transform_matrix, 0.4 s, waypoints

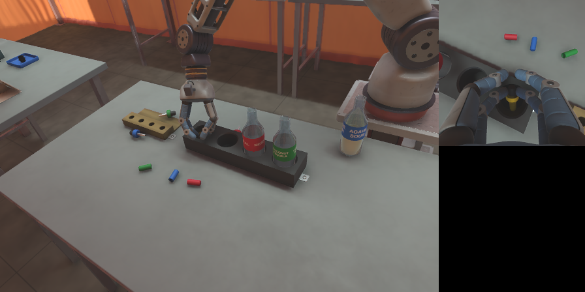R 646 -431 64, 47 22 -85, 43 -90 0, 10, tips 19 -13 146, 18 13 147, -18 14 147, -18 -14 147. Base. Camera 1123 28 582, -58 -48 -66, -54 83 -13
matrix: 0.772 0.428 0.469 0.646 0.365 -0.904 0.222 -0.431 0.519 0.000 -0.855 0.064; gripper: 0.010; thumb: 0.019 -0.013 0.146; index: 0.018 0.013 0.147; middle: -0.018 0.014 0.147; ring: -0.018 -0.014 0.147
base: 0.000 0.000 0.000

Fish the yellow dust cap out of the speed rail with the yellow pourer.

matrix: 0.772 0.428 0.470 0.646 0.365 -0.904 0.222 -0.431 0.520 0.000 -0.854 0.064; gripper: 0.000; thumb: 0.019 -0.005 0.146; index: 0.018 0.004 0.147; middle: -0.018 0.015 0.146; ring: -0.018 -0.014 0.146
